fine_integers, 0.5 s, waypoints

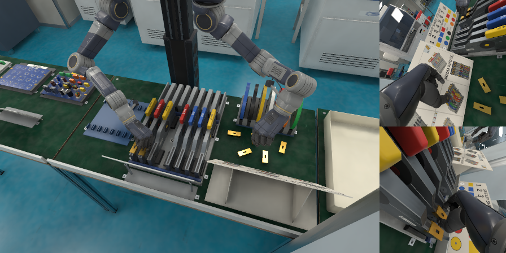R 523 32 881, 48 0 -88, 2 100 1, 7, tips 14 31 124, 15 62 125, 7 45 63, -10 43 56, -22 42 51. L 438 503 1003, 12 12 -99, -71 70 0, 17, tips 15 -24 124, 15 -69 125, 6 -43 74, -10 -40 66, -22 -39 60. Base. Camera 927 424 1716, -55 -23 -80, -29 95 -7
52267,3191,88128,355,26364,92,735,1375,3115,12355,1532,6219,12500,668,4480,6294,-985,4281,5602,-2227,4175,5086,43765,50280,100310,-11501,27506,984,1747,1497,-2386,12437,1527,-6918,12523,635,-4347,7395,-973,-4017,6618,-2161,-3947,5990,0,0,0

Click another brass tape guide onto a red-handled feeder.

52295,3132,88781,300,26468,-24,0,1878,6219,11055,2134,3071,11000,665,4484,6288,-992,4296,5587,-2138,4177,5125,43940,50317,100244,-11502,27517,997,1783,1476,-2357,12441,1503,-6947,12525,625,-4332,7316,-976,-4016,6624,-2127,-3975,5911,-15,18,2
